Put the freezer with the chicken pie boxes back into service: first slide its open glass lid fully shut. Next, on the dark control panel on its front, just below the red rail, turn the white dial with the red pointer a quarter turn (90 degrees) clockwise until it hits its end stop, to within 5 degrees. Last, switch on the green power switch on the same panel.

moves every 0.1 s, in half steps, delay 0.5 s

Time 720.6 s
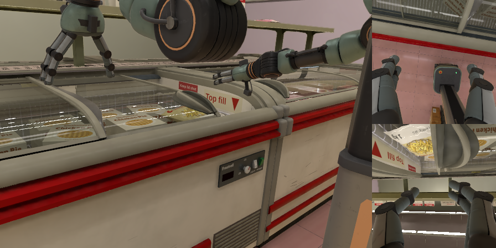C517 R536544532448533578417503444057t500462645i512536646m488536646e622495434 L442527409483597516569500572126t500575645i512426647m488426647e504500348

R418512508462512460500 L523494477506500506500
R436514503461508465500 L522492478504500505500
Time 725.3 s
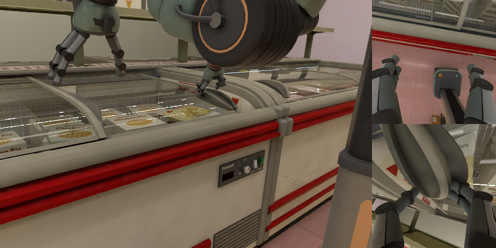C517 R529560564495575566413529460057t500462645i512535646m488537647e577490466 L450525400476594524570500572126t500575645i512426647m488426647e517500334

R557508540
R543508529i500505502
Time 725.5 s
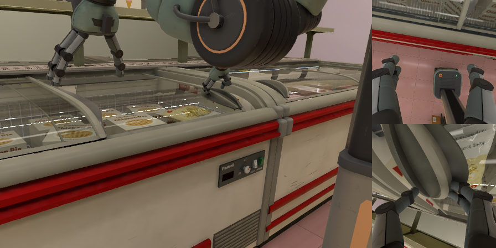C517 R534560569496575566413530460057t500462645i512535646m488537647e580488470 L450525400476594524569500572126t500575645i512426647m488426647e517500334

R533508519i500506502 L503498499
R527508513i500507502
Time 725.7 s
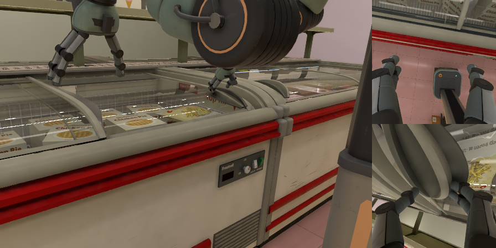C517 R543560576496575566413530460057t500462645i512535646m488538647e583487473 L450525400476594524569500572126t500575645i512426647m488426647e517500334

R528510516
R527512518
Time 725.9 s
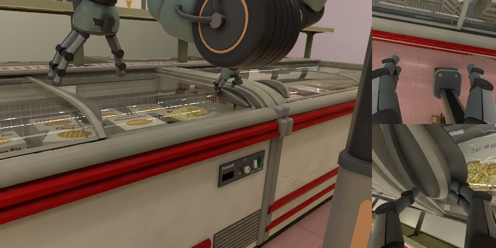C517 R549560581496575566413530460056t500462645i512534646m488536647e584484477 L450525400476594524569500572126t500575645i512426647m488426647e517500334

R528512519m500489499
Ri500500503m500487499
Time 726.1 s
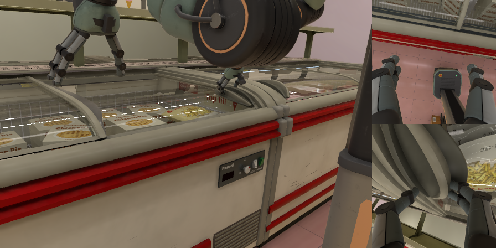C517 R551560583496575566413529460057t500462645i512535646m488537647e585482480 L450525400476594524569500572126t500575645i512426647m488426647e517500334

Ri500498503m500485499 L504498508
Ri500496503m500483499
